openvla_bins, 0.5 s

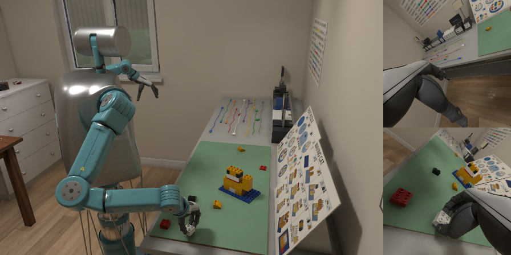R -10 358 1046, 4 92 39, 58 -34 74, 26, tips 16 26 124, 23 67 125, 6 67 125. L -265 -180 1758, 3 92 39, -90 19 -38, 96, tips 15 12 123, 21 -106 124, 4 -106 125. Base. Camera 781, -3 -92 -39

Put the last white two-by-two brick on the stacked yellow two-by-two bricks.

182 80 161 128 134 130 30 128 128 128 128 127 128 128 127 127 128 128 128 128 128 128 255 128 128 128 128 128 128 128 128 128 128 128 128
